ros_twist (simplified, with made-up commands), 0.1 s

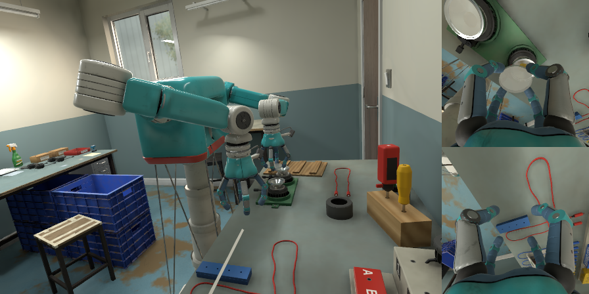R 305 -405 152, -1 -2 -100, 35 -94 1, 71, tips 0 -42 123, 42 0 123, 0 42 123, -42 0 123. L 341 -36 130, 0 1 -100, 100 -8 0, 51, tips 0 32 123, 32 0 123, 0 -32 123, -32 0 123. Base. Camera 473 -1022 453, -31 92 -23, 95 29 -13

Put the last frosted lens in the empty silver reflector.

right_twist: {linear: {x: 0.000, y: 0.000, z: 0.000}, angular: {x: 0.00, y: 0.00, z: 0.00}}
right_gripper: {position: 0.071}
right_thumb: {thumb_x: 0.000, thumb_y: 0.000, thumb_z: 0.000}
right_index: {index_x: 0.000, index_y: 0.000, index_z: 0.000}
right_middle: {middle_x: 0.000, middle_y: 0.000, middle_z: 0.000}
right_ring: {ring_x: 0.000, ring_y: 0.000, ring_z: 0.000}
left_twist: {linear: {x: -0.034, y: -0.076, z: -0.052}, angular: {x: 0.02, y: 0.00, z: -0.26}}
left_gripper: {position: 0.036}
left_thumb: {thumb_x: 0.000, thumb_y: 0.000, thumb_z: 0.000}
left_index: {index_x: 0.000, index_y: 0.000, index_z: 0.000}
left_middle: {middle_x: 0.000, middle_y: 0.000, middle_z: 0.000}
left_ring: {ring_x: 0.000, ring_y: 0.000, ring_z: 0.000}
cmd_vel: {linear: {x: 0.000, y: 0.000}, angular: {z: 0.00}}
